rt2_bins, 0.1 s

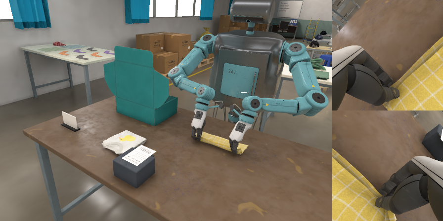R 530 -41 821, -14 0 -99, 99 5 -14, 0, tips 16 36 125, 22 51 126, 4 50 125. L 529 137 821, -14 0 -99, -99 5 14, 0, tips 15 -35 125, 17 -49 125, 4 -47 126. Base. Camera 1413 339 1395, -76 -50 -42, -56 83 3

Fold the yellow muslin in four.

0 129 128 128 128 128 128 255 128 118 131 129 138 130 128 135 130 129 128 128 128 126 128 255 127 136 130 129 118 130 128 120 130 128 128 128
